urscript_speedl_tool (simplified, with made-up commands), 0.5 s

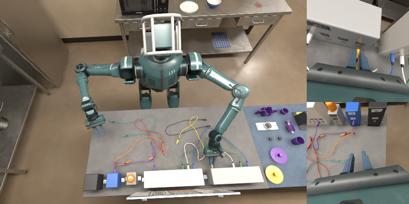R -361 987 270, 22 77 -60, -94 0 -34, 22. L 359 1102 99, 2 73 -68, -100 -2 -6, 11. Base. Camera 1159, -2 89 45, 100 2 0

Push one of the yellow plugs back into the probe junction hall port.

right: speedl(in_tool([0.000, 0.000, 0.000, 0.00, 0.00, 0.00]), a=5)
right: rq_move(203)
left: speedl(in_tool([0.032, 0.000, 0.021, 0.00, 0.00, 0.00]), a=5)
left: rq_move(255)
set_base([0.000, 0.000, 0.000])
